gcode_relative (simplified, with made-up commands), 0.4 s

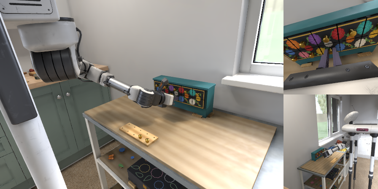R 743 -36 92, 94 0 -34, 0 -100 0, 13. Base. Camera 99 -490 427, 63 69 -36, 71 -70 -8

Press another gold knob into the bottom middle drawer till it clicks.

G91 G1 X-0.7 Y0.0 Z0.1 A0.1 B0.3 C0.1 S28.1
M100 (base) 0.3 -0.1 0.0
